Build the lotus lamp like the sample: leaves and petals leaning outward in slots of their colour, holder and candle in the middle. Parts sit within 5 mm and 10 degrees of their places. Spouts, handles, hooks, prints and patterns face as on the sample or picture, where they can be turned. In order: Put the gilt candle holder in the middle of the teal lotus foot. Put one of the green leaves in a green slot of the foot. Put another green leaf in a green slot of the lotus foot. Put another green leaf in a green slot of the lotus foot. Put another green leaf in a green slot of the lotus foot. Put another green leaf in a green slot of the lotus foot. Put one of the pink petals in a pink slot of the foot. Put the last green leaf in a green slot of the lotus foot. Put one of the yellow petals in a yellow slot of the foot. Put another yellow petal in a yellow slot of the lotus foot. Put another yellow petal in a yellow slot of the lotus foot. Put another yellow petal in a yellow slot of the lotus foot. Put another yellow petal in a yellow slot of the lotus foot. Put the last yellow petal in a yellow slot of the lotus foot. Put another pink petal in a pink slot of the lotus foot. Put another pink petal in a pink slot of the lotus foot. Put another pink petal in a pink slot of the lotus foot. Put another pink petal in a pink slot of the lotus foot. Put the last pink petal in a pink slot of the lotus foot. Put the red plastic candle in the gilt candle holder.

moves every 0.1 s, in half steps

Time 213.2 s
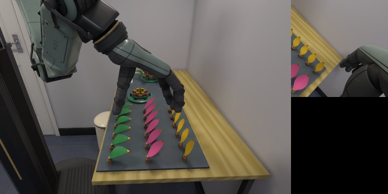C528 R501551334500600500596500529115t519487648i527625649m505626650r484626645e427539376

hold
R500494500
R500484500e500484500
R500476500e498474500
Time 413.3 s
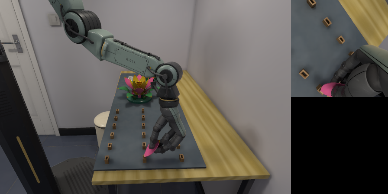C528 R510607357444578471580560506000t520545649i531564650m508564650r487549580e446513401

Rt501507497i499497498m500497498r500500496
R500490502
R500470502t501507498i499496499m500496499r500500496
R499454504500504500500r500500497
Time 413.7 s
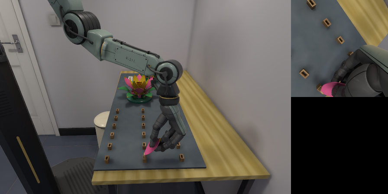C528 R510604357444578471580560506000t520547648i531564650m508563649r487549576e445514401

R494448511500510500500r500500497
R488450528502520502500r500500497
R481458551502536502500r500501497
R476466567502548502500
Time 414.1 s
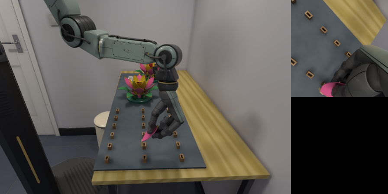C528 R508594363440578481580560494000t520546649i531563650m509563650r487549572e440518405

R469476573503554505500r500501497
R468482577503556505500
R468484577504556503500
R466486575504556503500r500501498
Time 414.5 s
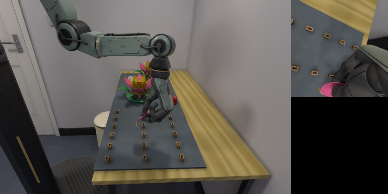C528 R501589381437578508571561464000t520546649i531563650m509563650r487550569e433522411

R466488575504556503500
R466488577504556501500
R464490576504554501500
R462490576504554503500
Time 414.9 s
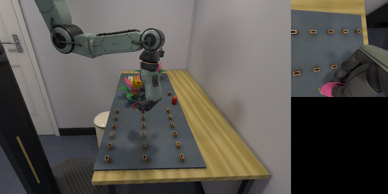C528 R494586399447577534550562439000t520546649i531563650m509563650r487551567e423526417

R462492576502554502500
R462494576502556500500
R462496576502556500500
R462498576502554500500
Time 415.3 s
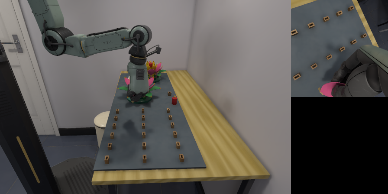C528 R486585416466577554521562424000t520546649i531563650m509563650r487551567e411529422

R462500578500554500500
R462502578500554500500
R462502576500554500500
R463500572500552502500
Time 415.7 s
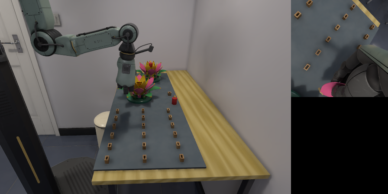C528 R479585434491578562490561422000t520546649i531563650m509563650r487551567e398530425

R465500571499548504500
R469500573499546504500
R473502572499546506500
R475504573501546506500
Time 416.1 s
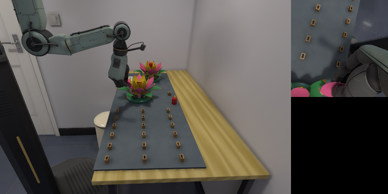C528 R472585449511579560460559429000t520546649i531563650m509563650r487551567e390530424

R483512574501548506500
R491522574501548506500
R499530565501540504500
R506536552502530500500
